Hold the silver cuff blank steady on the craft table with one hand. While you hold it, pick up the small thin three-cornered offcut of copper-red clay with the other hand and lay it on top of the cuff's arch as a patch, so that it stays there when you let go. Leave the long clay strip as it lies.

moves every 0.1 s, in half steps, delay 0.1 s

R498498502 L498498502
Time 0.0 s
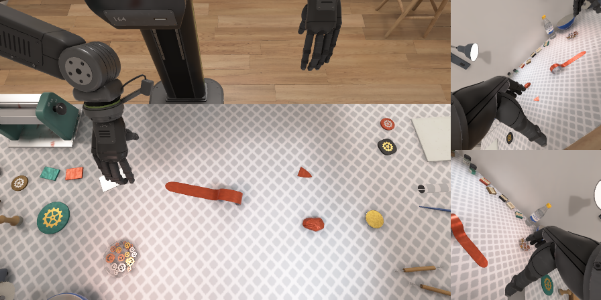C569 R450625291500600500499500400081t513490603i518589604m503590605r489590602l476588586e381566344 L544604347500600500501500600081t513510603i518411604m503411605r489410602l476412586e559575442

Lm500501500
Li498500500m500516499r500509501l500502501
Li497500500m500537488r500536496l502520506
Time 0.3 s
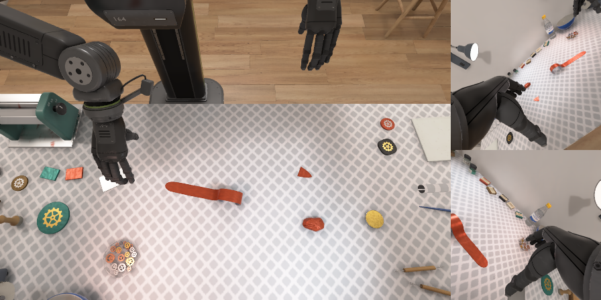C569 R450625291500600500499500400081t513490603i518589604m503590605r489590602l476588586e381566344 L544604347500600500501500600081t513510603i517411604m503415605r489412602l476413586e560575442

Li496500500m501546468r502553473l505545497
Li497500500m502534464r502543457l506551473
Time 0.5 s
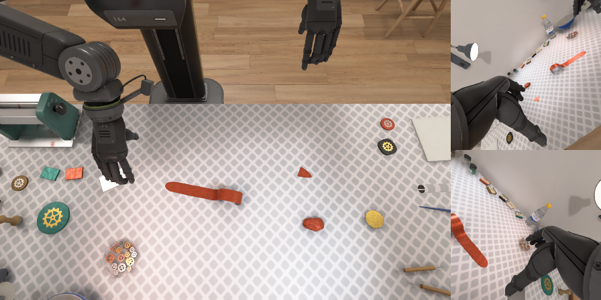C569 R450625291500600500499500400081t513490603i518589604m503590605r489590602l476588586e381566344 L544604347500600500501500600072t513510603i515411604m503440598r489436601l478426591e560575442

Lm501515474r502519463l503531461
Ll501509472
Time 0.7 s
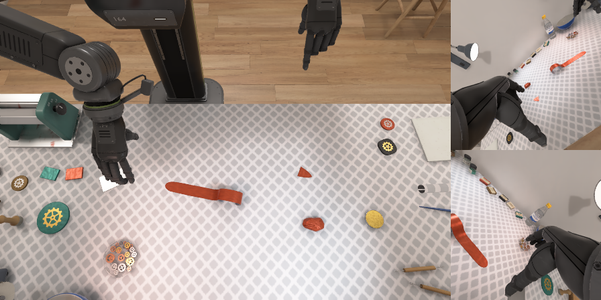C569 R450625291500600500499500400081t513490603i518589604m503590605r489590602l476588586e381566344 L544604347500600500501500600061t513510603i513411604m505463569r491467564l482468564e560575442

Lm500501494l500500487
Lr500499496l501500495
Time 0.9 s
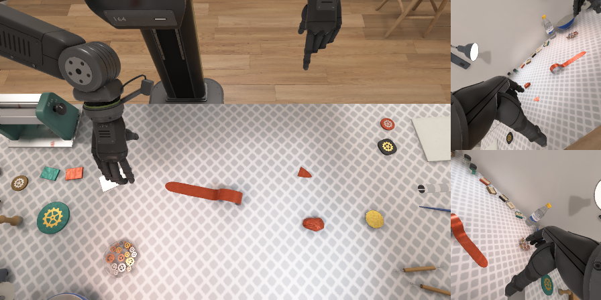C569 R450625291500600500499500400081t513490603i518589604m503590605r489590602l476588586e381566344 L544604347500600500501500600061t513511603i513411604m505464565r491467559l482468553e560575442

Rm500499500
Ri498500500m500484499r500491501l500498501
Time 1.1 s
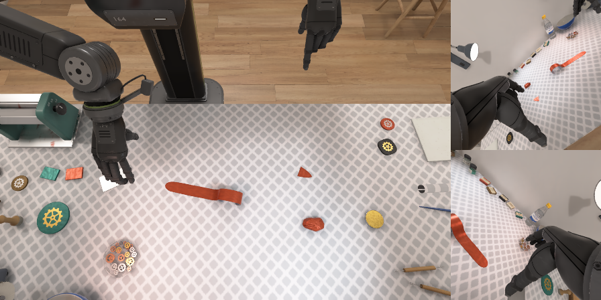C569 R450625291500600500499500400081t513490603i518589604m503590605r489590602l476588586e381566344 L544604347500600500501500600061t513511603i513411604m505464563r491466557l482468551e560575442

Ri496500500m500463488r500464495l502480506
Ri496500500m501453468r502447473l505455497
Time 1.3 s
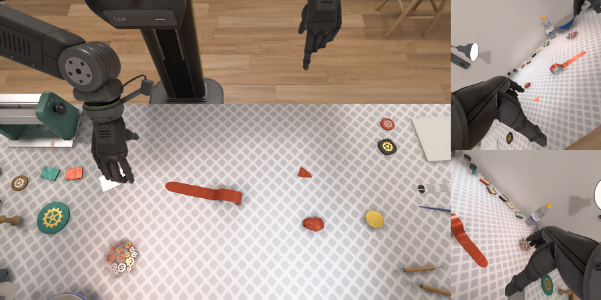C569 R450625291500600500499500400078t513490603i516589604m503570603r489575603l477582589e381566344 L544604347500600500501500600061t513511603i513411604m505464563r491466556l482468550e560575442

Ri497500500m502466463r502458456l506449473
Rr502481463l503469461
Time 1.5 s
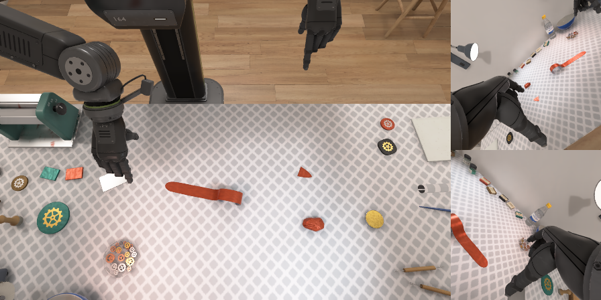C569 R450625291500600500499500400062t513490603i514589604m504540576r491536576l481541582e381566344 L544604347500600500501500600061t513511603i513411604m505464563r491466556l482468550e560575442

Rl502491469
Rm500499495l500500489
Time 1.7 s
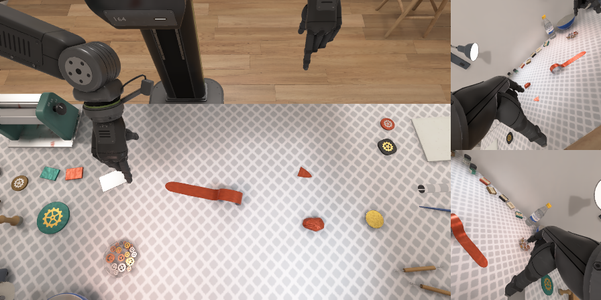C569 R450625291500600500499500400061t513489603i513589604m505537566r491533559l482532554e381566344 L544604347500600500501500600061t513511603i513411604m505464563r491466556l482468550e560575442

Rm500500496r500501496l501501496
R502504500500500496500t500506501i500495501r500501497 L500506496500502500500t500494501i500505501
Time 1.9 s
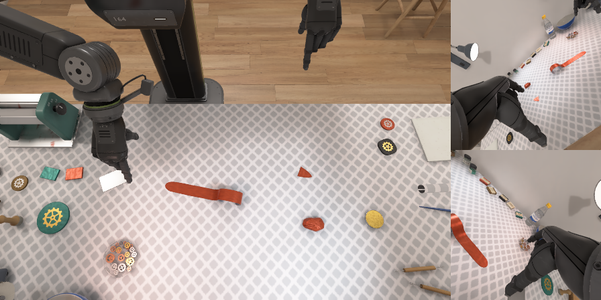C569 R450625291500600500499500400061t513489603i513589604m505536564r491533557l482532552e381566344 L544604347500600500501500600061t513511603i513411604m505464563r491466556l482468550e560575442

R510510499499502492500t500511501i500489501 L505518484500504500500t500491500i499510498
R520520495497504486500t500512501i500488501l500500499 L513538463500508500500t500488495i500513493
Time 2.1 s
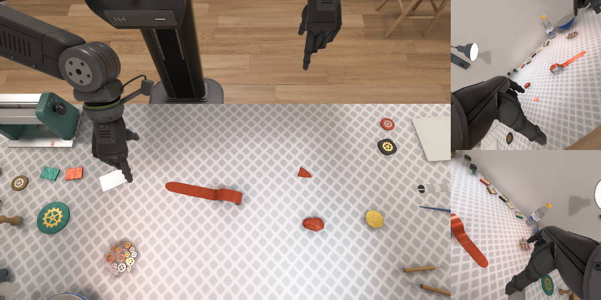C569 R451625291502600500499500400052t513495604i513583605m505537563r492534556l482533551e381567344 L544605346500600500502500600052t513505604i513417605m505464563r491466556l482468550e560576441

R535532492498506478500t500512500i500487500 L522560443500512500500t500487488i500513487
R545542487496506470500t500503500i500498500 L527578428500516500500t500489487i500511489
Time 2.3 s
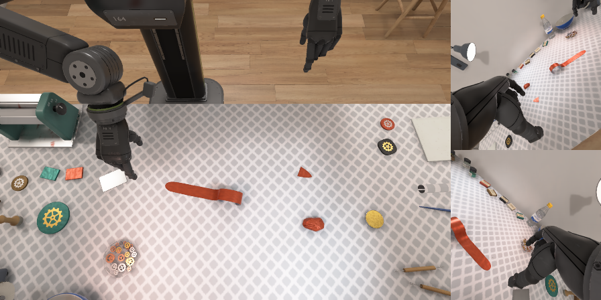C569 R454628290507600499497499400040t513503605i513575605m505537563r492534556l482533550e382569343 L546610341500600501505499600038t513496599i513427597m505464563r491466556l482468550e562577437

R553550486496508466500t501515499i501484499m500500499r500500499l500500499 L530588420498518498500t501489491i501510494
R555554484495508462500t500504500i500497500m501500500r500501500l500499500 L530592416498518498500t501489496i501509498
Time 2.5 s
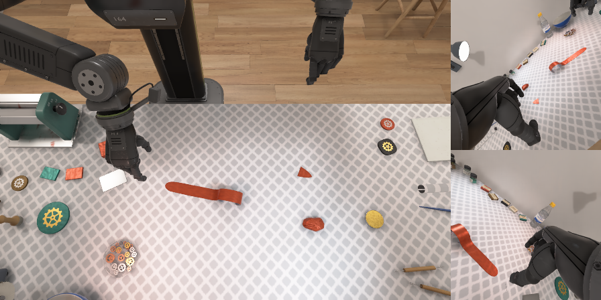C569 R459632289516599498495499400034t513507605i513571605m505537562r492534555l482533550e383572341 L549617334499600501511499599028t513489591i513434592m505464563r491466556l482468550e565580430

R557556486495508462500t500503500i500498500m501500500r500500501 L532594414498518498500t500494499i501505499m500500499r500500499
R557556486495508460500m500500501r500500501 L532594414498520500500t501487497i502512496m500500498r500500498l500500498
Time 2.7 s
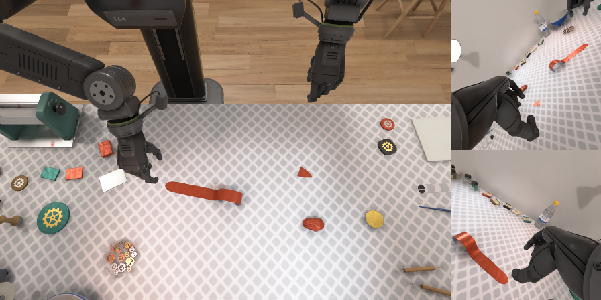C569 R464637287527596496492498400029t513510604i513568605m506537562r492534555l482532550e384577339 L551625327499600501516499599020t514484590i514439591m505464563r491466556l482468550e568584423

R557556486495508460500m499500500 L532596416498520498500t500499500i500501500m501500500r500500499l500499500
R559558486495508460500l500501500 L532598416498520498500r500500501
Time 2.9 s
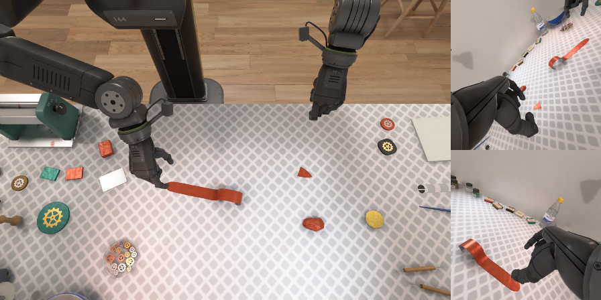C569 R469641285537593494490498401030t513510605i513568605m505537563r492534556l482532550e386582337 L554633319499600501522499598011t514478589i515444589m505464562r492466555l482467549e570590415

R559558486495508460500 L532598418498518498500t500501500i500501500m500499500r500500501
R559558486495508460500 L532598418498518498500t500501501i500498501m499500500
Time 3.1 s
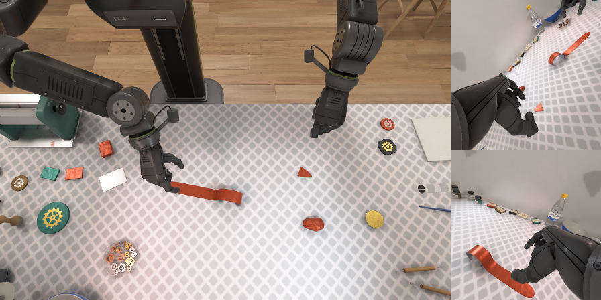C569 R475646284548588492487498401030t513510605i513568605m505537562r492534556l482533550e388588336 L557641312499600501528499596016t514481590i514442591m506464562r492466556l482467550e571596408

R559558486495510460500 L530600420498518498500
R555556486497510462500 L527602426498518498500l500501500
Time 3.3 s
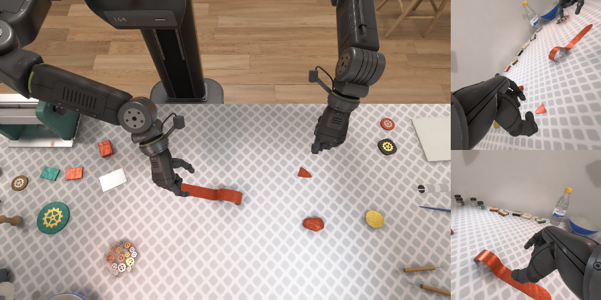C569 R479650283555583490485498401030t513510605i513568605m505537562r492534556l482533550e389592336 L559648307499600501531499595015t514480590i514442591m505463562r492466556l482467550e571600404

R553554488497508464500 L525602432498518498500t500501500
R545544491496506470500 L520590445498516498500m501500500
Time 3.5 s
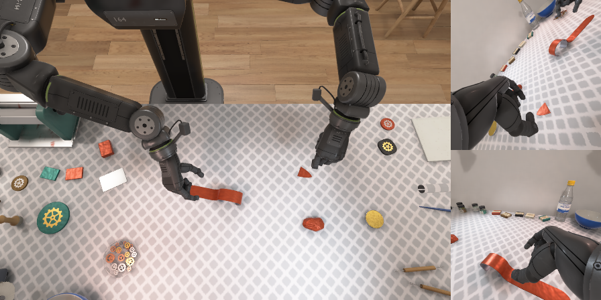C569 R484655281563577488482499402030t513510605i513568605m505537562r492534556l482533550e392599335 L561656300499600501537499593017t514481591i514440591m505464562r492466556l482467550e569607397

R534536496496506476500 L513574463498512498500
R520522497497504484500 L505548480498508498500
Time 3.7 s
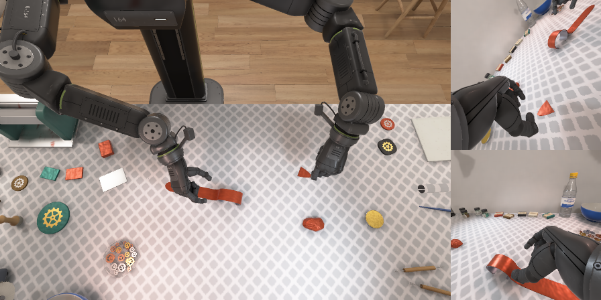C569 R488658280569571486481500402030t513510605i513568605m505537562r492534556l482533550e394606335 L563664295499600501541500591017t514481591i514440591m505464562r492466556l482468550e567614390

L502524494
hold
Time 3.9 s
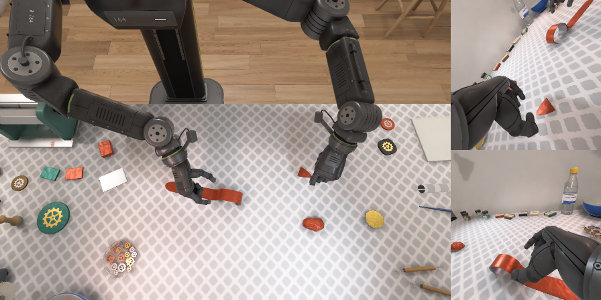C569 R490660280572568485479500402030t513510605i513568605m505537562r492534556l482533550e395610336 L564669294500600500543500590017t514482591i514440591m506464562r492466556l482468550e565617387

hold
hold
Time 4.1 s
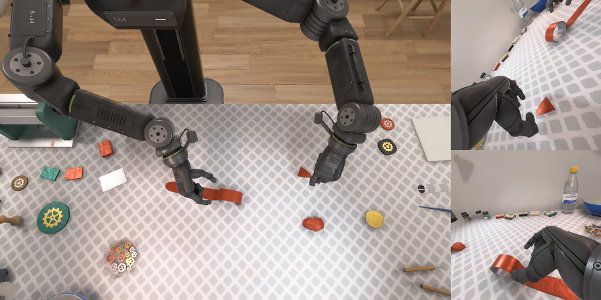C569 R490660280573567485479500402030t513510605i513568605m505537562r492534556l482533550e396611336 L564669294500600500543500590017t514482591i514440591m506464562r492466556l482468550e565618387

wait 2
L496496502
R496496504 L496494504
hold
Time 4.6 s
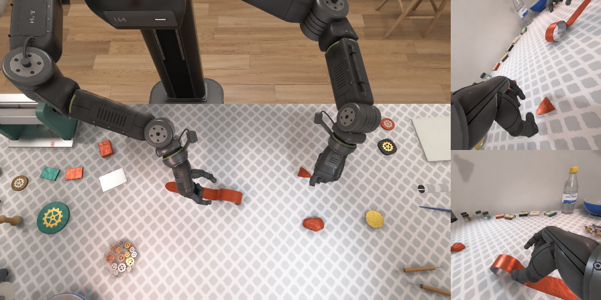C569 R490660280573567485479500402030t513510605i513568605m505537562r492534556l482533550e396611336 L564669294500600500543500590017t514482591i514440591m506464562r492466556l482468550e565618387

hold
hold
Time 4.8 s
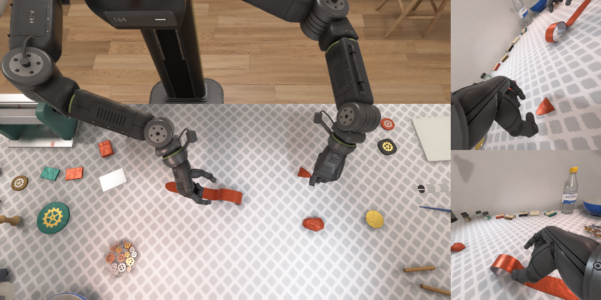C569 R490660280573567485479500402030t513510605i513568605m505537562r492534556l482533550e395611336 L564669294500600500543500590017t514482591i514440591m506464562r492466556l482468550e565617387

R502500502 L498500502
R512506501 L498512502
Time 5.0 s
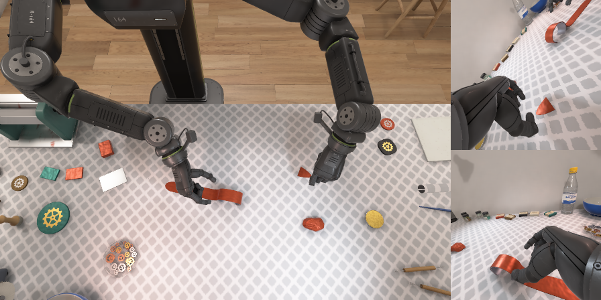C569 R490660280573567485479500402030t513510605i513568605m505537562r492534556l482533550e395611336 L564669294500600500543500590017t514482591i514440591m506464562r492466556l482468550e565617387

R524514502e527532508 L496528504
R532522498e537548513 L498544504
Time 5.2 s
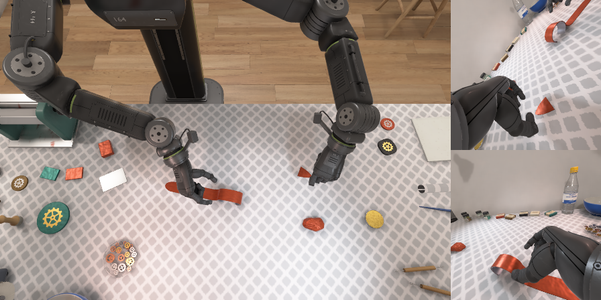C569 R492661280573567485479500402030t513510605i513568605m505537562r492534556l482533550e397612336 L564671294500600500543500590017t514482591i514440591m506464562r492466556l482468550e565618387

R536528497e543554517 L496550504
R530526496e541546517 L498544504500498500500
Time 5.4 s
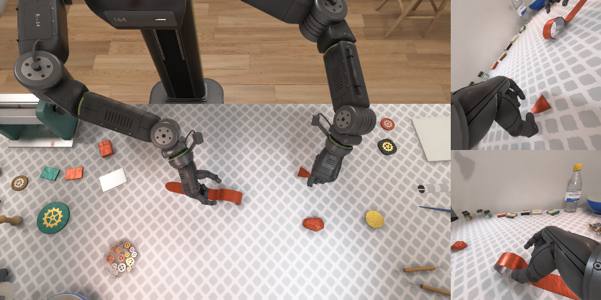C569 R495664279573567485479500402030t513510605i513568605m505537562r492534556l482533550e400617337 L564675294500600500543500590017t514482591i514440591m506464562r492466556l482468550e565620387

R524520500e535534515 L498532504
R512510501e521522510 L498518504
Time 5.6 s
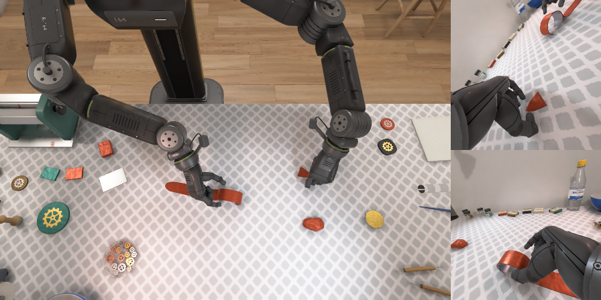C569 R497665279572567485479500402030t513510605i513568605m505537562r492534556l482533550e402619338 L563678294500600500543500590017t514482591i514440591m506464562r492466556l482468550e564620386

hold
hold
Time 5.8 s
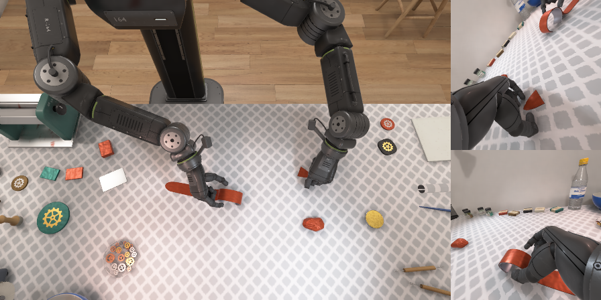C569 R498666279573567485479500402030t513510605i513568605m505537562r492534556l482533550e404621339 L564679294500600500542500591017t514482591i514440591m506464562r492466556l482468550e564621386

hold
R500500500t500503500i500497500
R500502500t500505500i500495500e506512504 Li499500501
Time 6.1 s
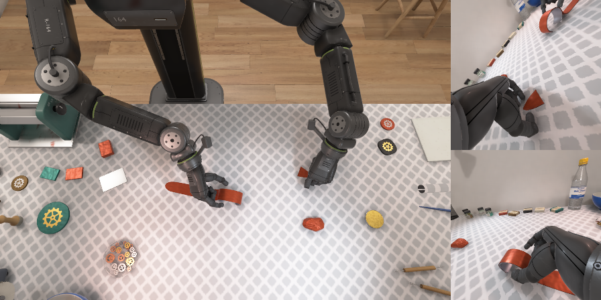C569 R498666279573567485479500402030t513510605i513568605m505537562r492534556l482533550e404621339 L563679294500600500542500591017t514482590i514440591m506464562r492466556l482468550e564621386

hold
Rt500505500i500495500
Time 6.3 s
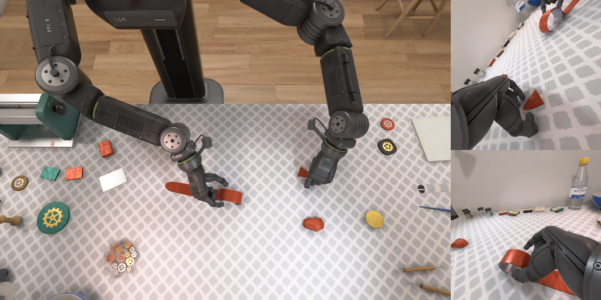C569 R499667279573567485479500402025t513513605i513565605m505537562r492534556l482533550e405622340 L563679294500600500542500591017t514482590i514440591m506464562r492466556l482468550e564621386

Rt499504500i499495500
Rt499504500
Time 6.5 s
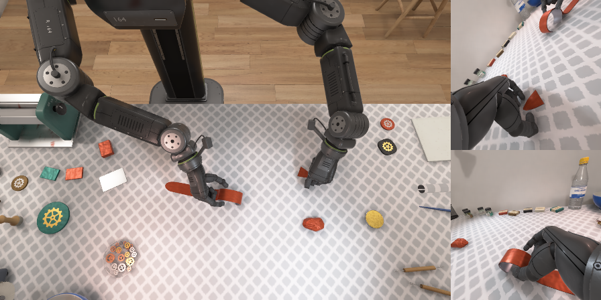C569 R499667279573567485479500402022t513515605i513562605m505536562r492534556l482533550e405623340 L563679294500600500542500591017t514482590i514440591m506464562r492466556l482468550e564621386

Rt500502500i500498500r500500499
R498500500t500505499i501494499m500500498r500500498l501500498 Li499499502
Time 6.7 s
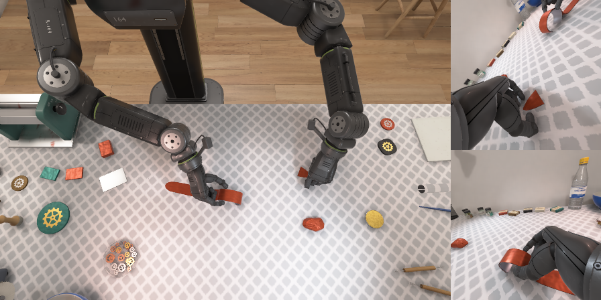C569 R499667279573567485479500402020t513516605i512561606m505536562r492534556l482533550e405623340 L563679294500600500542500591017t514482590i514440591m506464562r492466556l482468550e564621386

Rr500500497
Rt500505499m500500497
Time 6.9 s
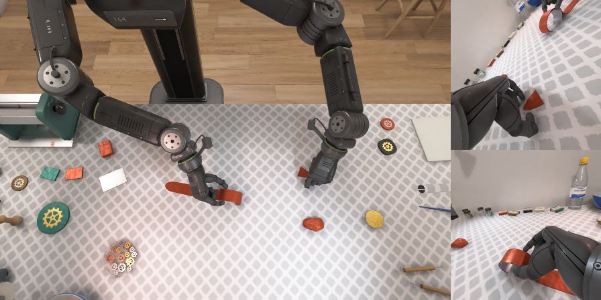C569 R499667278573567485479500402019t513517605i513561605m505536561r492534555l482533549e405623340 L563679294500600500542500591017t514482590i514440591m506464562r492466556l482468550e564621386

Rr500500498l500500498
Rm500500498r500501498 Lt501495500i501505501
Li501505500
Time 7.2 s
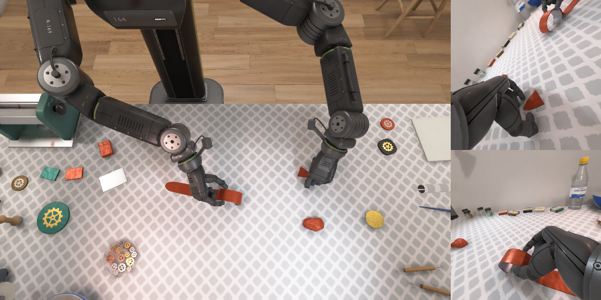C569 R499667278573567485479500402019t513517604i513560605m505536559r492534553l482533547e405623340 L563679294500600500542500591017t514481591i514440591m506464562r492466556l482468550e564621386

Li501505500
Rm500500499r500500499 Lt500498500i500505500
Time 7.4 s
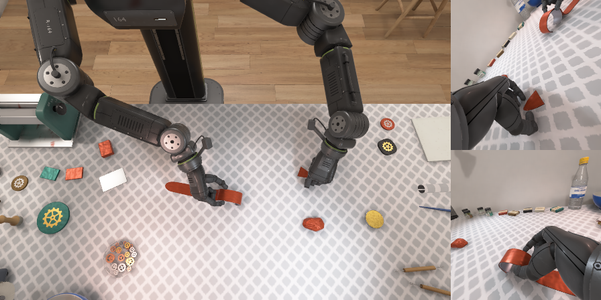C569 R499667278573567485479500402019t513517604i513560605m505536558r492534552l482533547e405623340 L563679294500600500542500591012t514478591i514443591m506464562r492466556l482468550e564621386

Li500504501
Lt500498500i500504501
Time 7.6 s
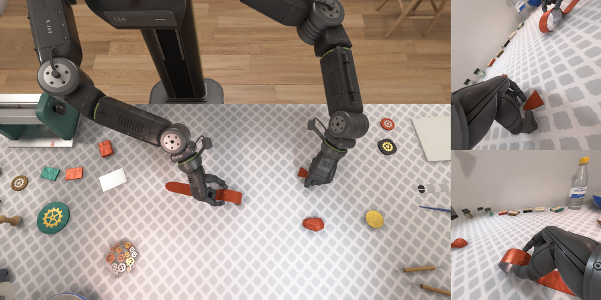C569 R499667278573567485479500402019t513517604i513560605m505536558r492535551l482533547e405623340 L563679294500600500542500591010t515477590i515446591m506464562r492466556l482468550e564621386

Lt500497500i500504501
Lt500496500i500504501
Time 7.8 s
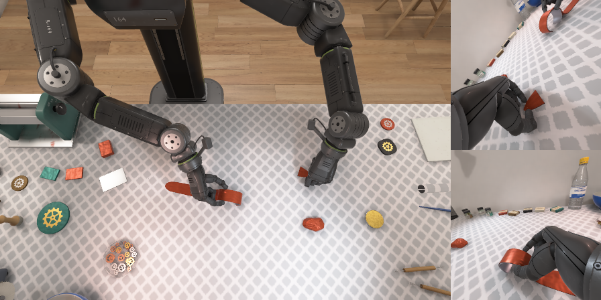C569 R499667278573567485479500402018t513517604i513560605m505536557r492534551l482533547e405623340 L563679294500600500542500591007t515476590i515448591m506464562r492466556l482468550e564621386

Li500504500
Lt500496500i501505500
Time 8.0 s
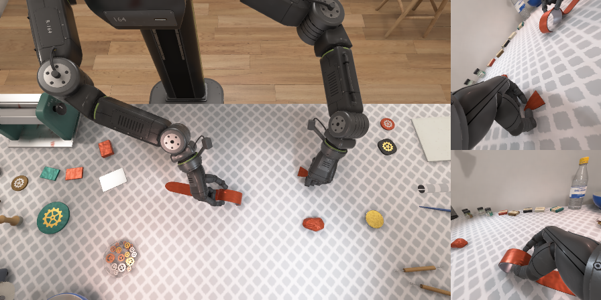C569 R499667278573567485479500402018t513517604i513560605m505536557r492534551l482533547e405623340 L563679294500600500542500591005t514475591i515450592m506464562r492466556l482468550e564621386

Li501505500
Lt500495499i501505500
